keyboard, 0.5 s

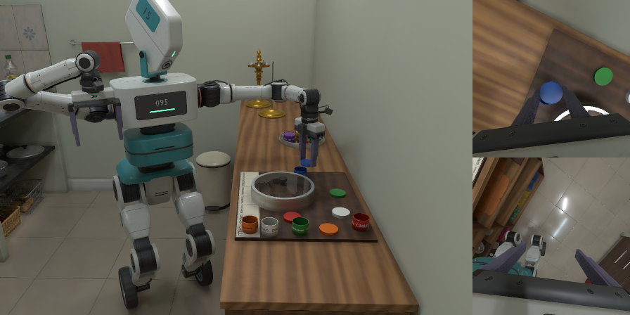R -467 466 1313, 0 100 0, -91 0 -42, 128. L 277 643 1516, 2 100 -1, 50 -1 -87, 57. Base. Camera 1491, 0 38 92, 100 1 0

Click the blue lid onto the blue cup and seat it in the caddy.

L> a9 w10 x9
